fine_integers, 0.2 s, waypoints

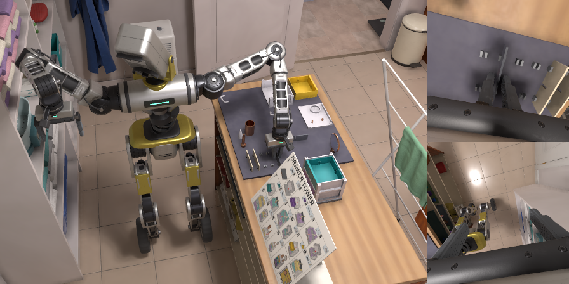R 322 -336 458, 0 0 -100, 0 -100 0, 110. L 199 476 38, 0 0 -100, 0 -100 0, 15. Base. Camera 1463 -46 1547, -67 13 -73, 19 98 -1
32228,-33584,45751,31416,17,4,11000,19917,47597,3808,31403,55,-43,1482,0,0,0

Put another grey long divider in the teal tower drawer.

32206,-33576,45743,31416,17,3,11000,19909,47597,3798,31406,51,-39,0,-1,0,0
